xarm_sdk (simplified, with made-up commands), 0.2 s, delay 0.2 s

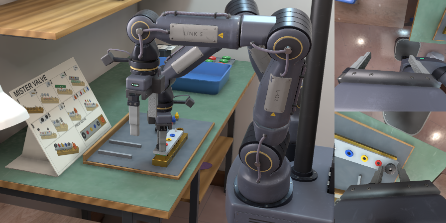R 417 -43 885, 0 0 -100, -44 90 0, 41. L 327 362 1134, 0 0 -100, 0 -100 0, 110. Base. Camera -96 1501 1630, 29 -89 -36, -95 -31 2
right.set_servo_cartesian([416.9, -42.6, 885.5, 180.0, 0.1, -153.7])
right.set_gripper_position(316)
left.set_servo_cartesian([326.6, 361.8, 1134.5, 179.9, 0.1, 0.0])
left.set_gripper_position(850)
base.move(0.0, 0.0, 0.0)

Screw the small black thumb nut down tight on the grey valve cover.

right.set_servo_cartesian([421.6, -56.9, 907.3, 180.0, -0.1, -148.2])
right.set_gripper_position(293)
left.set_servo_cartesian([326.7, 361.9, 1134.4, 180.0, 0.1, 0.0])
base.move(-0.1, -0.1, 0.0)
